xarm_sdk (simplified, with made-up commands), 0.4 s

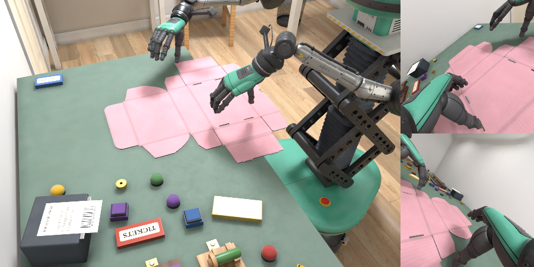R 617 -186 876, 34 42 -84, 62 57 54, 96, tips 15 -12 123, 21 106 124, 4 106 125, -13 107 122, -28 104 102. L 512 83 865, -2 -14 -99, -98 21 -1, 89, tips 15 4 125, 21 -99 126, 4 -100 125, -12 -100 122, -27 -98 105. Base. Camera 886 799 1482, -26 -69 -68, -93 36 0
right.set_servo_cartesian([616.7, -186.0, 876.4, 147.2, -3.9, 134.9])
right.set_gripper_position(850)
right.move_thumb(15.1, -12.3, 123.0)
right.move_index(21.1, 106.0, 124.1)
right.move_middle(4.2, 106.1, 125.3)
right.move_ring(-12.5, 106.7, 121.6)
right.move_little(-28.2, 104.4, 102.2)
left.set_servo_cartesian([512.5, 82.9, 864.7, -179.7, -8.2, -101.9])
left.set_gripper_position(787)
left.move_thumb(15.4, 4.5, 124.9)
left.move_index(20.9, -98.5, 125.9)
left.move_middle(4.1, -100.3, 125.2)
left.move_ring(-12.3, -100.2, 121.5)
left.move_little(-27.5, -98.4, 105.4)
base.move(0.0, 0.0, 0.0)

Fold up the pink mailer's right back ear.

right.set_servo_cartesian([631.1, -180.7, 878.5, 138.4, 0.1, 145.3])
right.move_thumb(14.9, -12.0, 123.1)
right.move_index(21.1, 105.6, 124.3)
right.move_middle(4.2, 106.3, 125.3)
right.move_ring(-12.6, 106.7, 121.6)
right.move_little(-28.2, 104.3, 102.2)
left.set_servo_cartesian([507.8, 51.4, 865.9, -177.3, -12.0, -105.1])
left.set_gripper_position(735)
left.move_thumb(15.4, 4.3, 124.4)
left.move_index(20.9, -98.8, 125.3)
left.move_middle(4.2, -98.2, 125.2)
left.move_ring(-12.4, -98.5, 121.6)
left.move_little(-27.7, -99.1, 105.6)
